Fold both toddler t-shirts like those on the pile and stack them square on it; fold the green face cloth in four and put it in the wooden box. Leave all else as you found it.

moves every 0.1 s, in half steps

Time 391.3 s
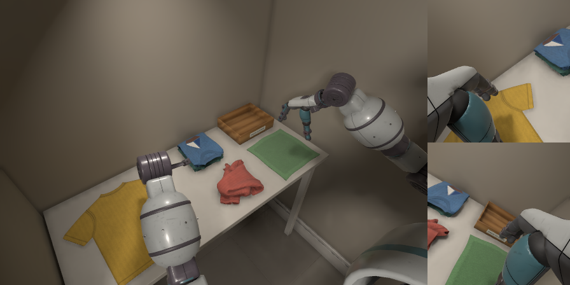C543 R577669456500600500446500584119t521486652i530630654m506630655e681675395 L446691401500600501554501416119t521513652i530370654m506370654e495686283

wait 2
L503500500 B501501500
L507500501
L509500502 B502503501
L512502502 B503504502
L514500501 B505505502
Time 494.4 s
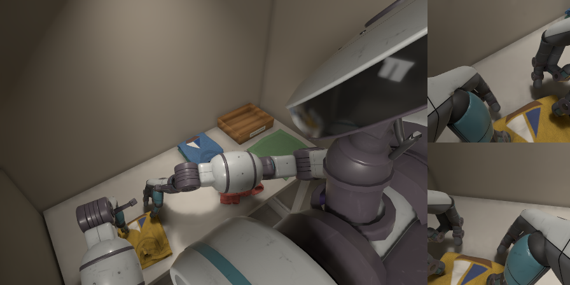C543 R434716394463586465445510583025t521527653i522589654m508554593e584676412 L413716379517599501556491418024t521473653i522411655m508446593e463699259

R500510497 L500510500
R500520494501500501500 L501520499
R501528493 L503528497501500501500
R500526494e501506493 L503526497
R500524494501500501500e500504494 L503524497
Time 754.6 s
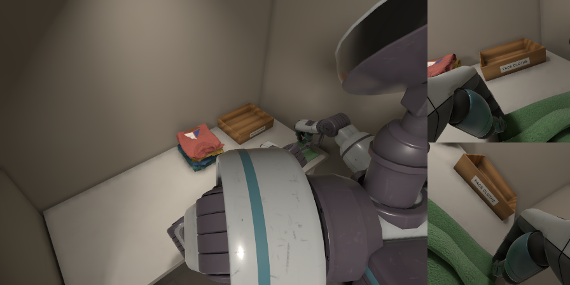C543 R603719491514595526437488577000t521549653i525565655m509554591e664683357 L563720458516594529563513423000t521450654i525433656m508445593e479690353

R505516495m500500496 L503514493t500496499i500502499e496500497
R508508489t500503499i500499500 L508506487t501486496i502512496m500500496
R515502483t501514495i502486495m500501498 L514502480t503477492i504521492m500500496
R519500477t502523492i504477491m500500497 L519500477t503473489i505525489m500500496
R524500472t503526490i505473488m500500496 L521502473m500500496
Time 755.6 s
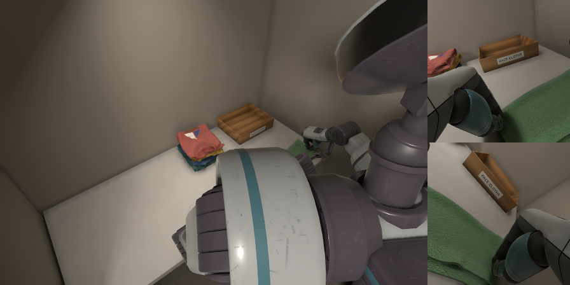C543 R611722481513595527437487577000t520549653i526562654m509555580e672683347 L571722448516594529563513423000t520446653i525433655m509446580e483693349

R519502477 L518500479m500499499
R520502477m500500501 L519502477
R519498477m500500501 L521500475
R521500475m500500499 L521500475
R521502473 L521502473
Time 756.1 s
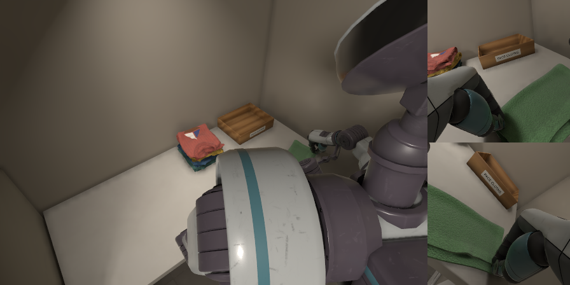C543 R616722475514595527437487577000t520549653i526562654m509555580e677682341 L576722442516594529563513423000t520446653i525433655m508445579e485695347

R521500473 L521502473
R519502477500500500500 L519502475
R513496482502500500500 L515498483e506502499
R508486489506500503500 L508486489506500503500e501498506
R501468494509500506500t501501500i500503501m500500503 L501468494509500508500e498494512
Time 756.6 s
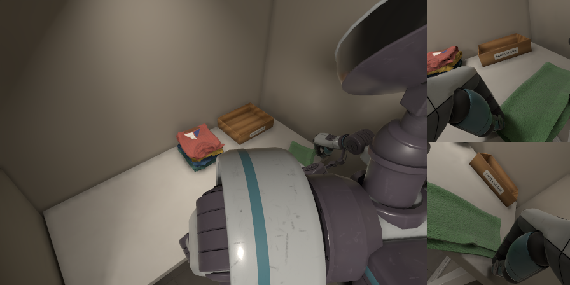C543 R620721470513595528437486577000t520549653i526562654m509555579e682681335 L580721437516594530563514423000t520446653i525433655m508445579e488696346

R497444495511500508500t501500500i500504501m500499508 L495444493510500510500e497492514
R497432495510500510500t501502499i500502500m500499509 L493430493511500508500e499490518
R498450498t501502499m500499508 L495452495507500505500
Rt501501499i500501500 L498482500
R500500502500500500500t501502499m500500503 Lt503486494i503517494
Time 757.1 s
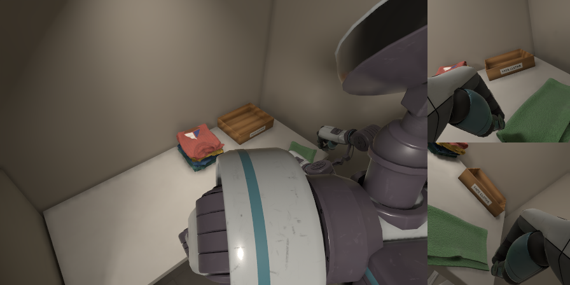C543 R619709469507594534438477575000t520547654i526563655m509554589e685679333 L578710436510592537562523425000t520446653i525433655m508445579e487694349

L500500502m500500501
Rt501504499i500502500 Lt503487494i503515494m501500500
Lt502490496i502511496m500499497
Rm500500499 Lt501495498i501505498
Lt501499499i500501500m500499498
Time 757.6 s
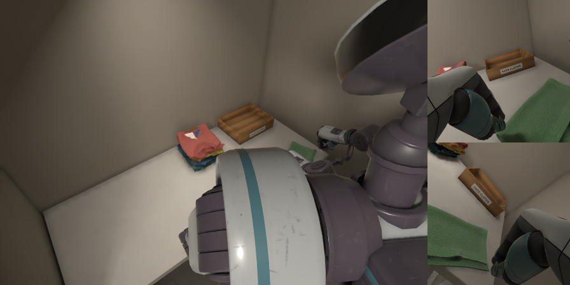C543 R619709470507594535438477575000t520547653i526563654m509554591e685679333 L578710436510592537562523425000t520448653i525434655m509444577e487694349

R500500500 Lm500501503
Lm500501506
Lt501498499i501502499m500501506
Rt500503499 Lm500501504
Lm500501503
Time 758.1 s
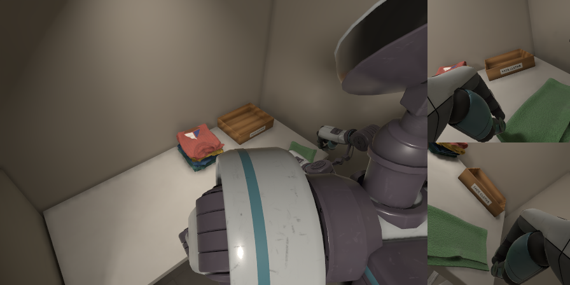C543 R619709470507594534438477575000t520547653i526562654m509554590e685679333 L578710436510592537562523425000t520450652i526433655m509445583e487694349

hold
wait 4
Ri500503501m500500499
hold
hold
Rt500504499i500500499m500500499
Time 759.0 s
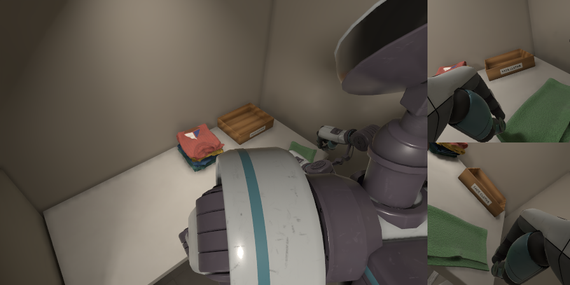C543 R619709470507594534438477575000t520547653i526565655m509554589e685679333 L578710436510592537562523425000t521450652i526433655m509446585e487694349

R501500496t501503499 L501500496502502502500i500501500m500500501
R507498485498500502500t501497499i500507501m499500500 L498498477505508507500t500507501i499492501m500500503
R511496472497502504500t501488500i499517502m500500503e511500474 L497494459510516512500t500521502i498485501m500500506
R515494464497502504500t500483500i498518501m500500504 L495494448514520515500t500530501i496473500m500500507
R513496464497502504500t500486500i497519500m500500504 L497494449515520515500t500525500e455492492
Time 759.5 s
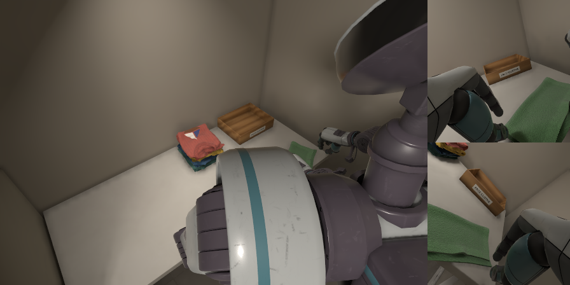C543 R621709465506594533440477576006t521538653i526575656m509554591e687679329 L578709429507591541553532421015t521467654i524418656m509446590e482694347

R514496468497502504500t500493500i498510499 L498496455516520513500i498485499
R514498470495504503500 L499500459515520515500t501505499i499495499
R514502470495504503500i499500499 L499504461514520515500
R511498472497502504500t500501500 L499500463514520515500t501500500
R509500471497502504500 L502500468514520515500t500499500e465486504
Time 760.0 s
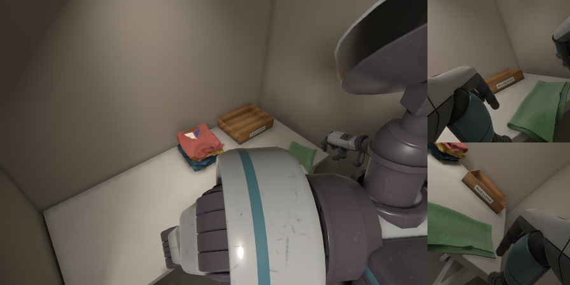C543 R624708457504595530442477578018t521531653i523584655m509554593e691677321 L577708419504585552534548419035t521481653i522404655m509446593e472692345

R511498474495502503500 L503502472515520515500e468486508
R511500476495502503500 L506502479516520513500e468486508
R510502478495504503500 L506506481515520509500e467486504
R508502477495504503500t501501501 L507508485515522507500
R506500477496504501500 L505514485517522505500
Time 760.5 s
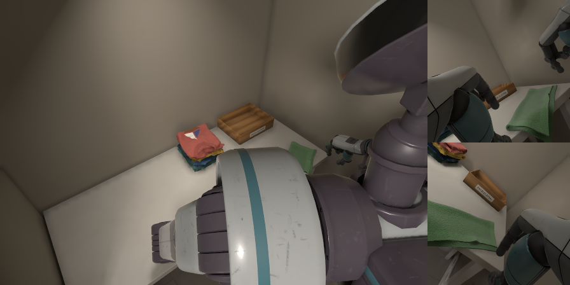C543 R627708451502596527445478581017t521532653i523584655m509554593e693676316 L579708414505577563514562423035t521480653i522404655m509446593e464688346

R506504477496504501500 L505520487518524503500
R506506479498506502500 L504524489518524503500
R508504481498506502500 L504528491518524503500
R506506481496506501500 L504534491518522503500e471482505
R505506483496504501500 L506538491516522501500e474482507
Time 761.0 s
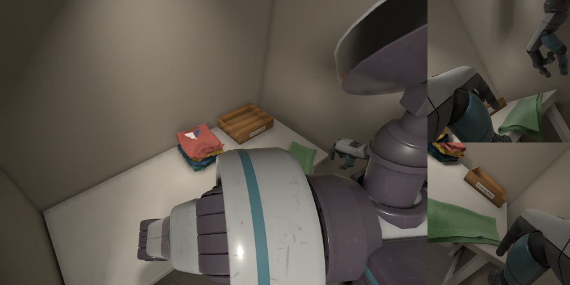C543 R628709445502597524449480584016t521533654i523584655m509554593e694676311 L580714411516567573497574433034t521480653i522404655m509446593e455684346

R505508483496504501500 L505542493516524503500e478484508
R505510483496506501500 L503544494518524503500e480486509
R503510484 L503544496518524503500e486486512
R503510486498504502500 L504546499518522503500e492486513
R502508488498504502500 L504546501514520503500e495488513
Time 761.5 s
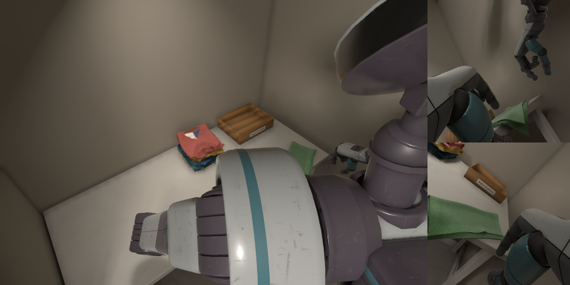C543 R629712441502598521452482586016t521533654i523584655m509554593e693676307 L582724410529556578483583447034t521480653i522404655m509446593e451681349

R502508490 L502530500508514501500e496494509
R501504496498502500500 L500512502
L500500500
L500498500500500500500
hold
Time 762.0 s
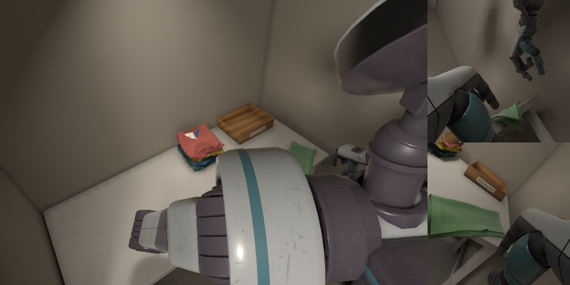C543 R630713440502598520454483587016t521533654i523584655m509554593e693677306 L583728410533553578479585451034t521480653i522404655m509446593e451680350

Lt500501500
L502504500504496499500t500504500i500496500
L508510501511492498500t500507500i500493500
L512516500515490497500t500510500i500490500
L514516503517488495500t500511500i500489500
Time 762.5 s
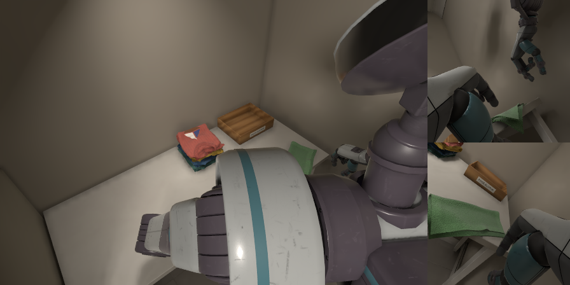C543 R630713440502598520454483587016t521533654i523584655m509554593e693677306 L584730411530547583483589457047t521488653i521395655m509446593e455683348

L512516502517488495500t500512500i500489500
L514516503517488495500
L511516504517486497500
L513516505517486497500
L515512507517488497500
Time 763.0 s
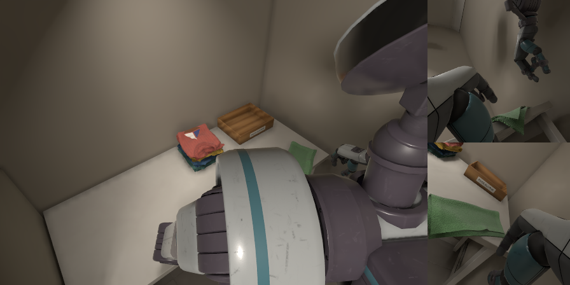C543 R630713440502598520454483587016t521533654i523584655m509554593e693677306 L587733412522532592491595469061t521498653i521386655m509446593e467690345

L515512505517488495500
L513512505517488495500
R500500500 L513510505517486497500
L515508507517486497500e559514499
L515508507517488497500
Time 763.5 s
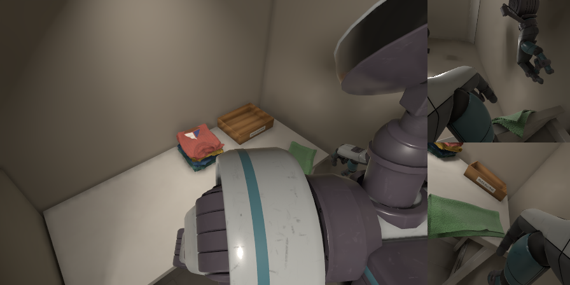C543 R630713440502598520454483587016t521533654i523584655m509554593e693677306 L590735414512517598497599483061t521498653i521386655m509446593e481696343

L514506511513490496500
L512504510507494497500
L512500514
L507500518
L506502521
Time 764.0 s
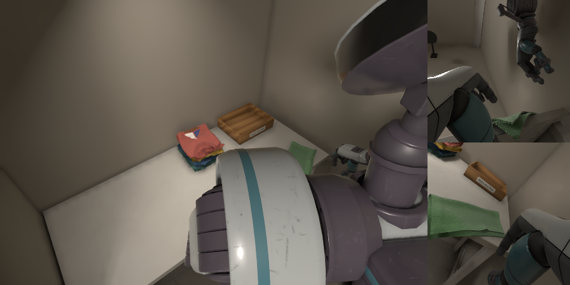C543 R630713440502598520454483587016t521533654i523584655m509554593e693677306 L593736417509512599499599488061t521498653i521386655m509446593e490697344

L505502525
L505500529
L502500531
L500500533
L500502535
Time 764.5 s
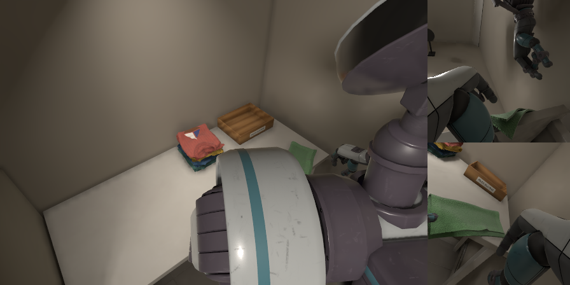C543 R630713440502598520454483587016t521533654i523584655m509554593e693677306 L593736425509512599499599488061t521498653i521386655m509446593e492696347

L499502536
L499500538
L499498540
L499500540
L498500530
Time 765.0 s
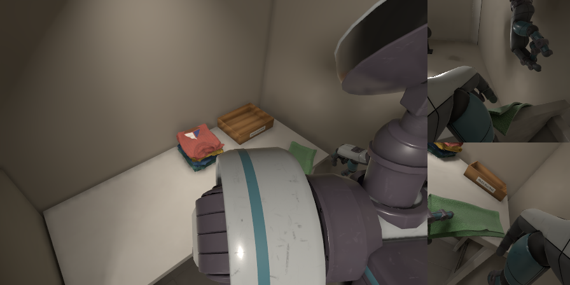C543 R630713440502598520454483587016t521533654i523584655m509554593e693677306 L593736435509512599499599488061t521498653i521386655m509446593e495695351

hold
L497500504
hold
L500500500
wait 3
L498490500e492496509
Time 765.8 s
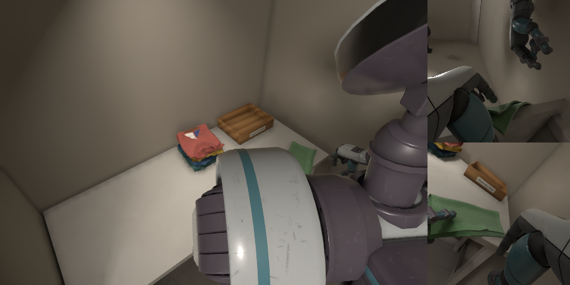C543 R630713440502598520454483587016t521533654i523584655m509554593e693677306 L593736436509512599499599488061t521498653i521386655m509446593e495694351

L498478498
L498470498
L498472498
L498472498
L498474498
